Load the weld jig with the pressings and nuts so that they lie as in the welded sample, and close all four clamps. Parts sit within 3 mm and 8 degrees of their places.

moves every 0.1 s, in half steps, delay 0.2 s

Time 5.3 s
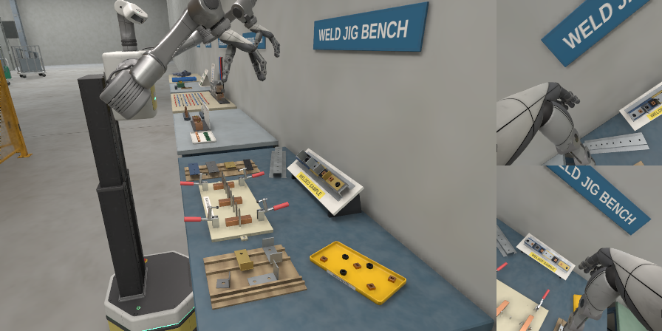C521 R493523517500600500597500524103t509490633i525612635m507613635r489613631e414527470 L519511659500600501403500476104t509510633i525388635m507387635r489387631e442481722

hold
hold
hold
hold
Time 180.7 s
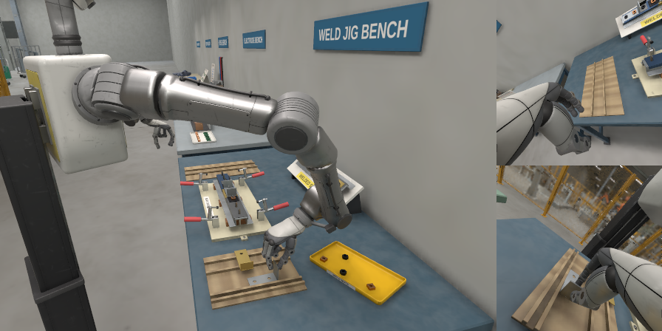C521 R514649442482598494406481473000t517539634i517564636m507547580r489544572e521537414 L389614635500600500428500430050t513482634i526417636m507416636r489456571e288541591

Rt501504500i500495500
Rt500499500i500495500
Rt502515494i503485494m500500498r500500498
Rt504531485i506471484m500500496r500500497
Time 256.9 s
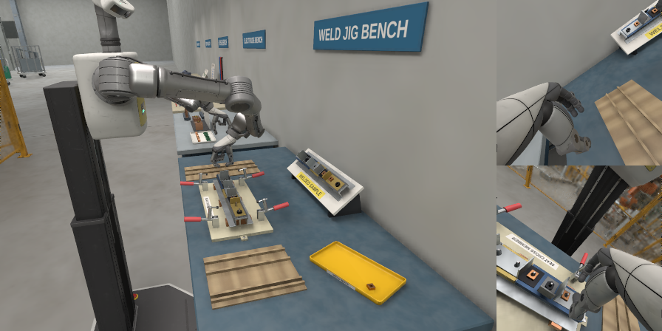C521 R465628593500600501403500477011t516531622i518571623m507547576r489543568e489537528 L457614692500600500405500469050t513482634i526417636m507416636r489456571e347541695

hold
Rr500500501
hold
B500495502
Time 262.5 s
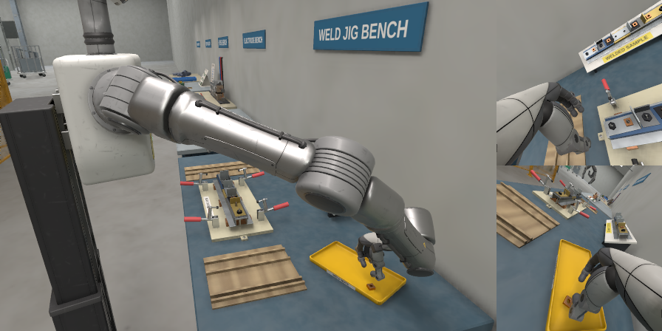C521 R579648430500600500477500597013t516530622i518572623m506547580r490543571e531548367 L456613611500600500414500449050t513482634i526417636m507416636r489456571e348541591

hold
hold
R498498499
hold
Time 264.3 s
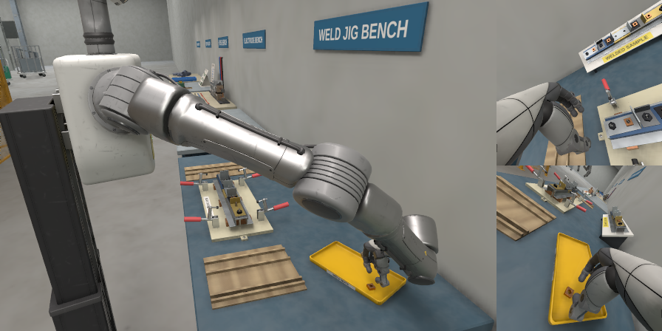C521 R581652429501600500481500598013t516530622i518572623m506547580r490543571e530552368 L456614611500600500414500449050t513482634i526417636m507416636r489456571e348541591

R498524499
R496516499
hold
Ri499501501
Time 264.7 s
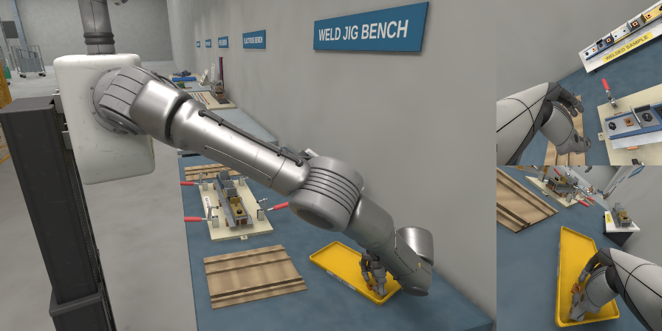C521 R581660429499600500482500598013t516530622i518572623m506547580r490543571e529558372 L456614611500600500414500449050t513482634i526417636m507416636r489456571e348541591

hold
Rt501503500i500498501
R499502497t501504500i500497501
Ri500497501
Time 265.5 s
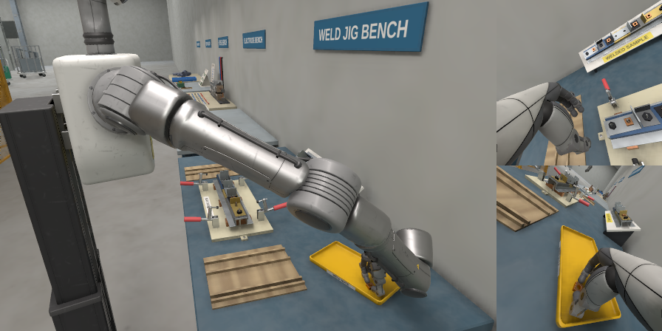C521 R581660430500600500482500598006t517535622i518568623m506546580r490543571e529559373 L456614611500600500414500449050t513482634i526417636m507416636r489456571e348541591

Rt500504499i500497499m500501500r500500499
Rt501507498i501494498m500500497r500500497
Rt501509497i501492497
R498498495t500508497m500500496r500500497
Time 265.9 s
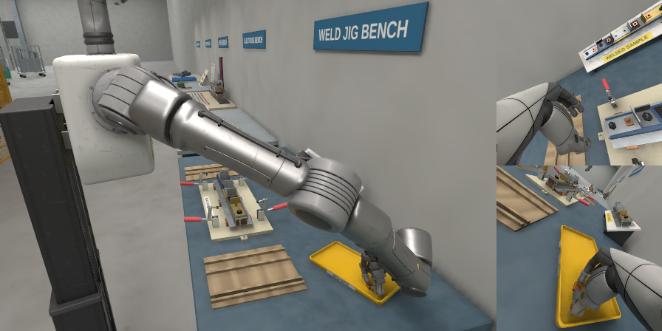C521 R581660430500600500482500598004t517536622i518567623m506547580r490543571e529559373 L456614611500600500414500449050t513482634i526417636m507416636r489456571e348541591

R497490497t501508497m501500497r500500497
R499476497t500508497i501492497m501500497r500500497
R499462497t500508498m500500497r500500497
R499466497
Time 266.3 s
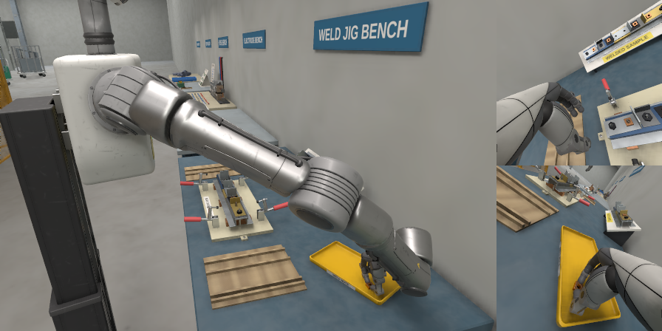C521 R580659429500600499482501598003t517537622i518566623m507547575r490543567e529558372 L456614611500600500414500449050t513482634i526417636m507416636r489456571e348541591

R498480499t500508498m500500497r500501497
hold
Rt500508497m500500497r500501497
hold
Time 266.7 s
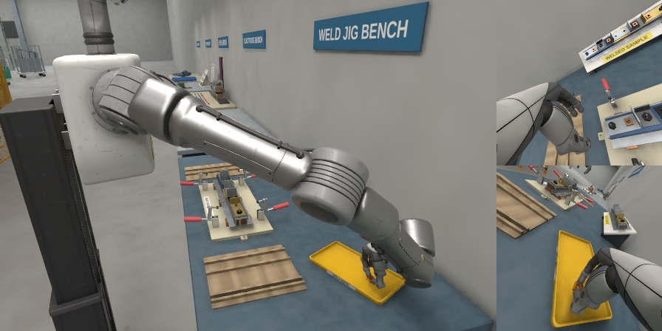C521 R580654429500600499482501598003t517537622i518566623m507547571r490544563e530553369 L456614611500600500414500449050t513482634i526417636m507416636r489456571e348541591

R492498504500502500500
R480494514500508500500t500508497m500501499r499502499
R466490530500514500500
R447486547503522499500
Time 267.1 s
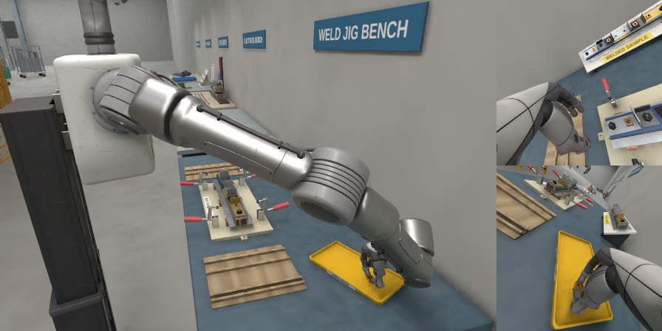C521 R580654430500600499483501599003t517537622i518566623m507547569r489544561e530553369 L456614611500600500414500449050t513482634i526417636m507416636r489456571e348541591

R433482561503528499500t500508497m500501499
R425478566500532500500t500508497
R421478571500534500500t500508498
R420480573502534501500
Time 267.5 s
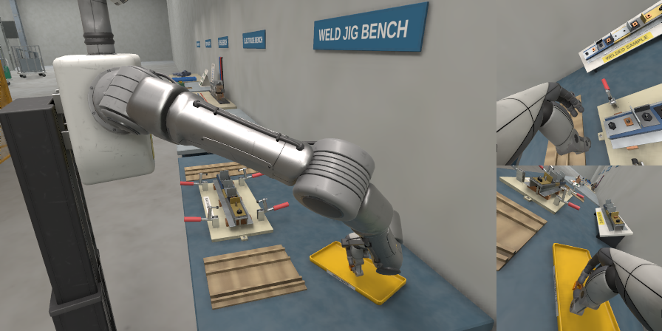C521 R568651441500600499501501600004t518537622i518566623m507548568r489546560e530548364 L456614611500600500414500449050t513482634i526417636m507416636r489456571e348541591

R420480575503534499500t500508498
R420478575503534499500t500508497
R421478571502534501500t500508497
R421480571500534500500t500508497
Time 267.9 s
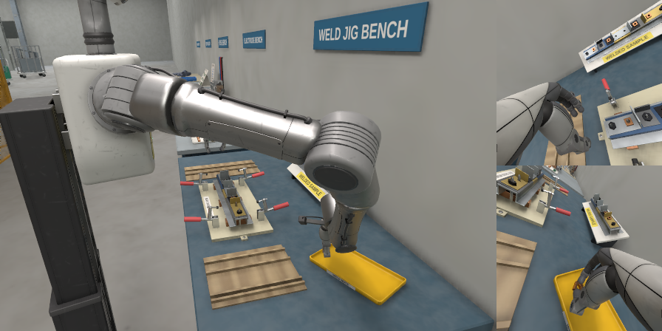C521 R552647457500600500526500597004t517537622i518566623m507548568r489546560e534539369 L456614611500600500414500449050t513482634i526417636m507416636r489456571e348541591

R421480571500534500500t500508497
R421480571501534498500t500508497
R421480571499534497500t500508497
R420480573499534497500t500508497e504522601
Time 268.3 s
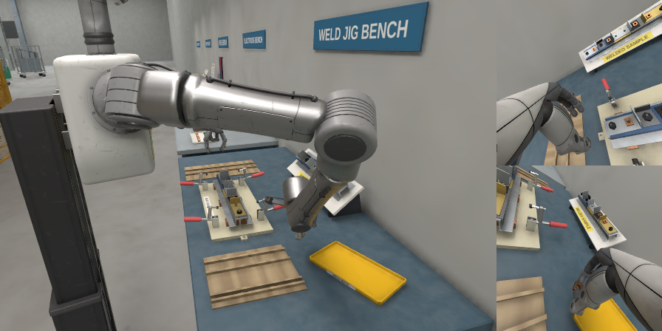C521 R536643472499600501549500587004t517537622i518566623m507548568r489546560e539533385 L456614611500600500414500449050t513482634i526417636m507416636r489456571e348541591

R420480573498534499500t500508498e498524606
R420480573500534500500t500508498e489532607
R420480573501534498500t500508498e481534610
R420480573501534498500t500508497e472540611
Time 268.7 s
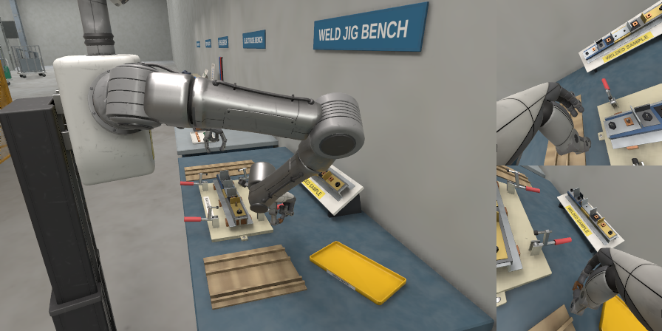C521 R519639488500600500570500572004t517537622i518566623m507548568r489546560e540537404 L456614611500600500414500449050t513482634i526417636m507416636r489456571e348541591

R420480575499534497500t500508497e463542614
R420480575499534497500t500508497e453546613
R419482577501534498500t500508497e445544610
R420486575500534500500t500508497e436544605
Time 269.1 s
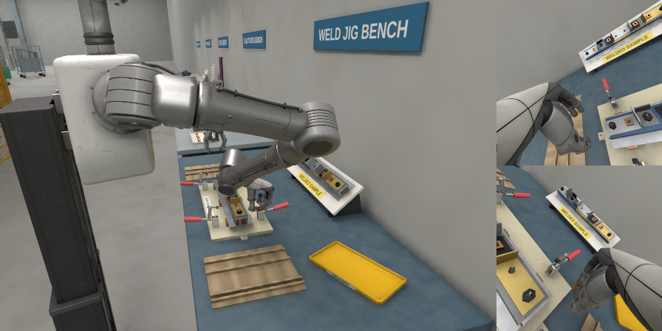C521 R503635503501600500585500552004t517537622i518566623m507548568r489546560e535545427 L456614611500600500414500449050t513482634i526417636m507416636r489456571e348541591

R426496569500532500500t500508497e432546592
R436506558501526498500t500508497e434544576
R455516541501518498500t500508498e447536553
R475522521500510500500t500508498e464526529
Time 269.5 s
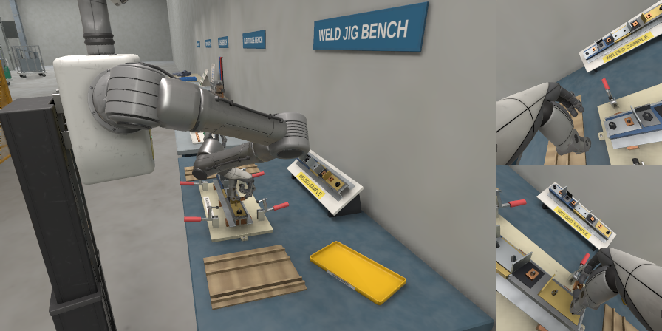C521 R487634518501600499595500531004t518537622i518566623m507548568r489546560e523554448 L456614612500600500414500449050t513482634i526417636m507416636r489456571e348541591

R492518505502504501500t500508498
R498508499t500508497
Rt500508497
Rt500508497
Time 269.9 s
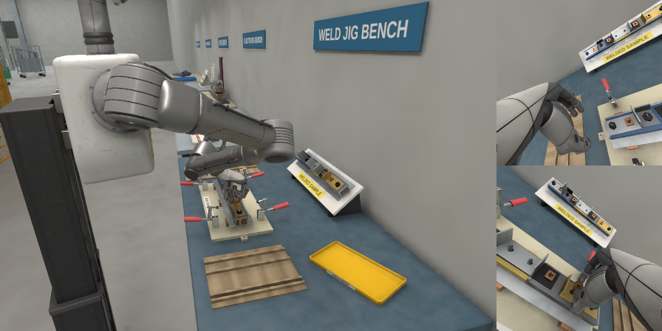C521 R483638523501600499597499524004t517537622i518566623m507548568r489546560e515560455 L456614611500600500414500449050t513482634i526417636m507416636r489456571e348541591

Rt500508497
Rt500508497
Rt500508497
Rt500508497
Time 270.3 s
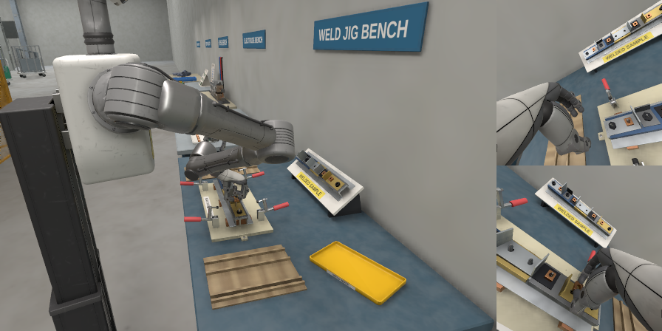C521 R483638523501600500597499524004t517537622i518566623m507548568r489546560e515560455 L456614611500600500414500449050t513482634i526417636m507416636r489456571e348541591

Rt500508498
Rt500508498
Rt500508497
Rt500508497
Rt500508497
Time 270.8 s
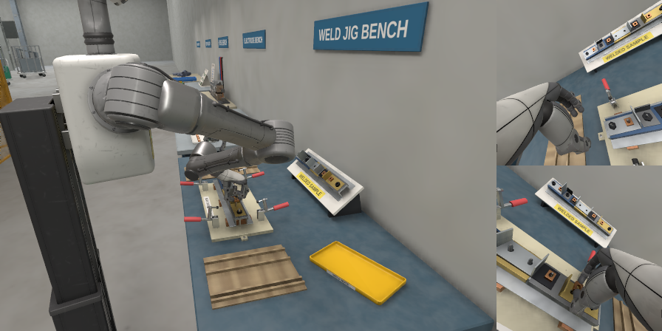C521 R483638523501600500597499525004t517537622i518566623m507548568r489546560e515560455 L456614611500600500414500449050t513482634i526417636m507416636r489456571e348541591

Rt500508497
Rt500508497
R499500496t500508497
Rt500508498
Rt500508498
Rt500508498
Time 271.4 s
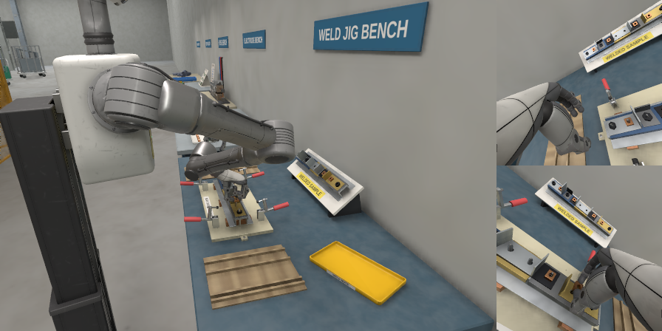C521 R483638523501600500597499525004t518537622i518566623m507548568r489546560e515560455 L456614611500600500414500449050t513482634i526417636m507416636r489456571e348541591

Rt500508497
Rt500508497
R499502497501502498500t500508497
R498506495501504496500t500508497
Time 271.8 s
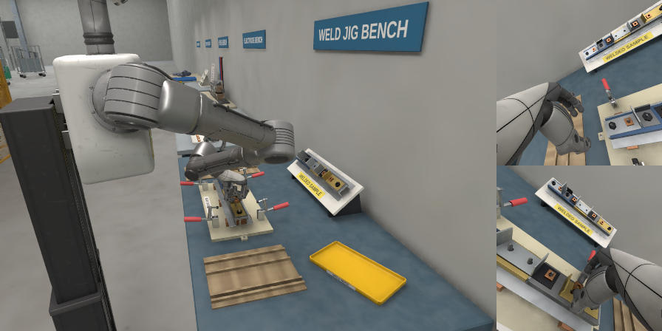C521 R483638523501600500597499525004t517537622i518566623m507548568r489546560e515560455 L456614611500600500414500449050t513482634i526417636m507416636r489456571e348541591

R498510495t500508497
R499510497t500508497
R499510497t500508497
R499510497t500508498
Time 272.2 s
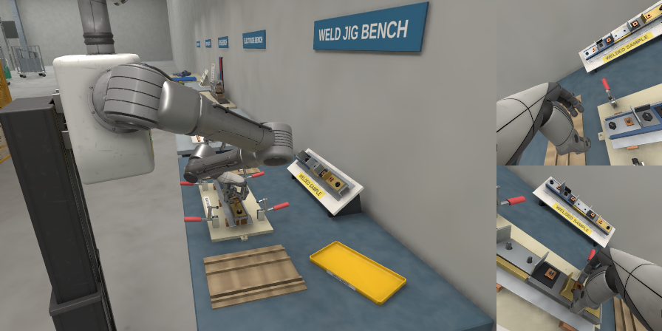C521 R483640523502600500597498523004t517537622i518566623m507548568r489546560e514562455 L456614611500600500414500449050t513482634i526417636m507416636r489456571e348541591

R499510497t499508498
R499510497t499508497
R499506497t500508497
Rt500508497
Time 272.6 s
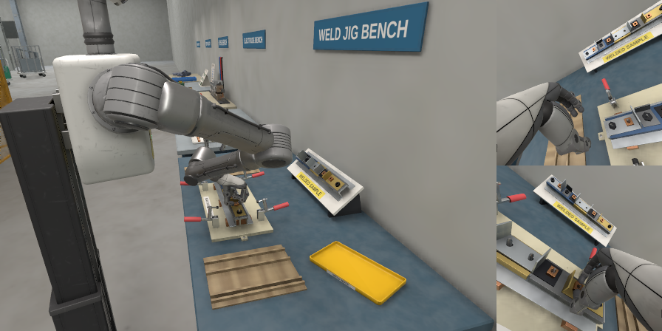C521 R483642523502600500597498523004t517537622i518566623m507548568r489546560e513563455 L456614611500600500414500449050t513482634i526417636m507416636r489456571e348541591

Rt499508497
Rt499508497
Rt499506498i501494498
Rt500502499i501497499
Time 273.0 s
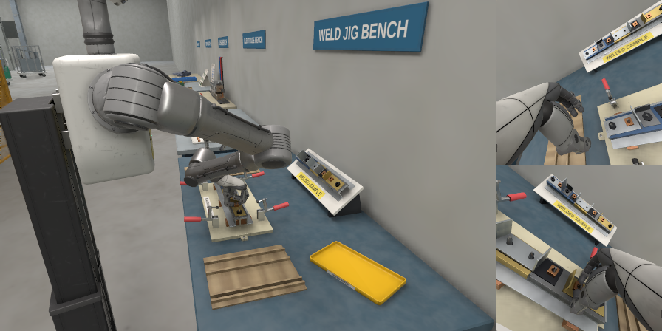C521 R483643523502600500597498523004t517537622i518566623m507548568r489546560e513564455 L456614611500600500414500449050t513482634i526417636m507416636r489456571e348541591

Rt500499500i500501500
hold
hold
Rt500499500i500501500
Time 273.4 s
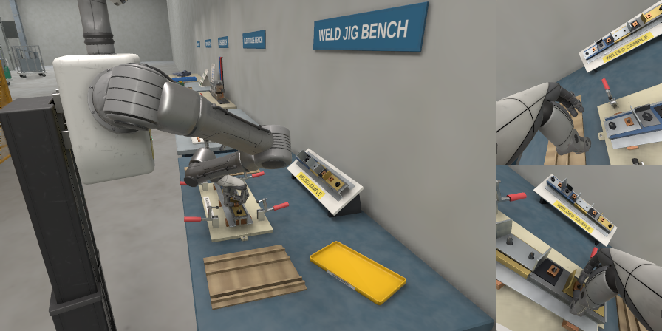C521 R483643523502600500597498523006t517536622i519567623m507548568r489546560e513564455 L456614611500600500414500449050t513482634i526417636m507416636r489456571e348541591

Rt500497500i500503500
Rt499496500i499504500
Rt499496500i499503500m500499502r500499502
Ri500501500m500499506r500499505
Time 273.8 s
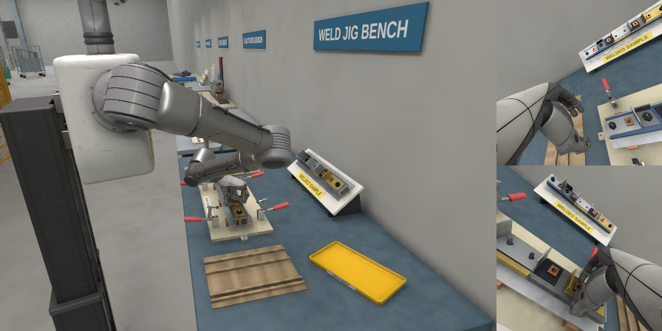C521 R483643523502600500597498523009t517534622i518570623m507548568r489546560e513564455 L456614611500600500414500449050t513482634i526417636m507416636r489456571e348541591

R499496496m500500506r501497507
R499480496m500500507r501498507
R501460498m500500506r500499505e511476506
R501438498m500499505r500500503e516462510
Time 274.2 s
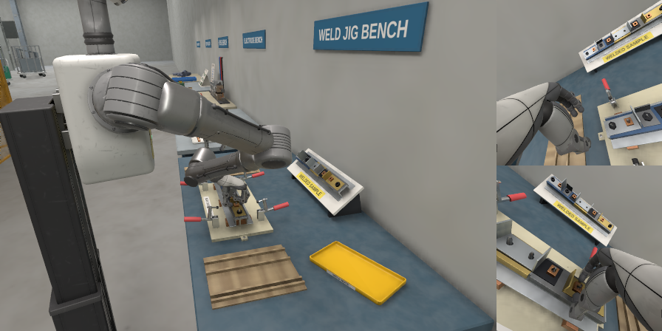C521 R483642522502600500597498523013t516531622i518572623m507548573r489544566e513564455 L456614611500600500414500449050t513482634i526417636m507416636r489456571e348541591

R499424497m500500503r500500502
R499428497m500500502
R499442497
R499464497
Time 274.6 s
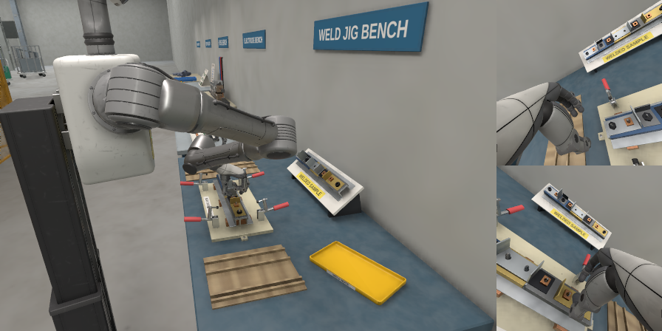C521 R483629523502600501597498523012t516530622i518572623m507547579r489543571e516557455 L456614611500600500414500449050t513482634i526417636m507416636r489456571e348541591

hold
hold
hold
Li499499500
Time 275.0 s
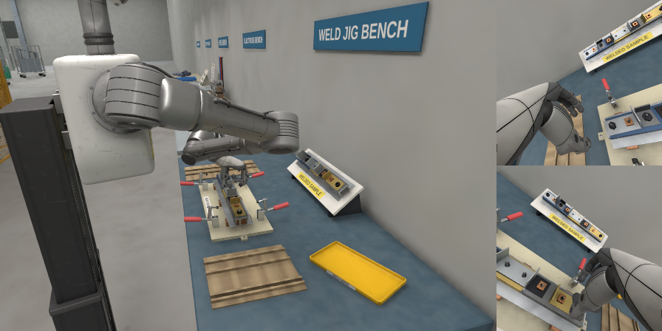C521 R483623523502600500597498523012t516530622i518572623m507547580r489543571e518554455 L456614611500600500414500449050t513482634i526417636m507416636r489456571e348541591

Lt499506501i498492502m499509497
Lt497515501i495482501m498525480
Lt496523499i492479499m499534460
Lt497521498i494480497m501526455
Lt498514498i495488498m501511467
Lm501502487
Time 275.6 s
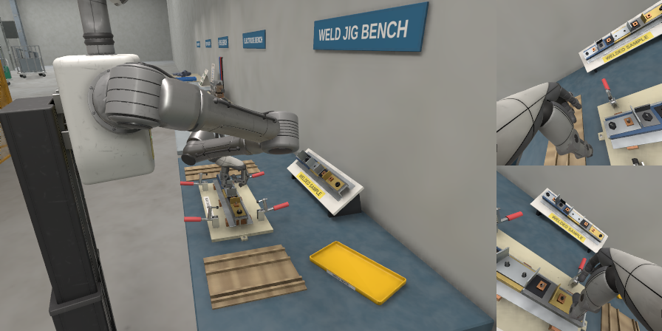C521 R483623523502600500597498523012t516530622i518572623m507547580r489543571e518554455 L456614611500600500414500449059t511496635i521400637m505442614r489456571e348541591

Lm500500494
hold
Rt500499501i499501502
Rt498494506i498509508
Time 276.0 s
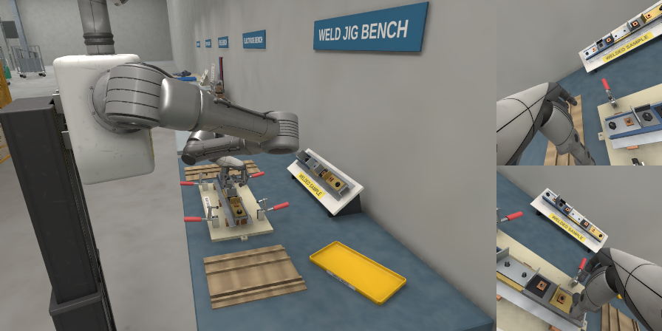C521 R483623523502600500597498523012t516530622i518572623m507547580r489543571e518554455 L456614611500600500414500449073t509510633i516388634m506453583r489456571e348541591

Rt496480512i498523512
Rt493467510i498533508
Rt494467504i500529502
hold
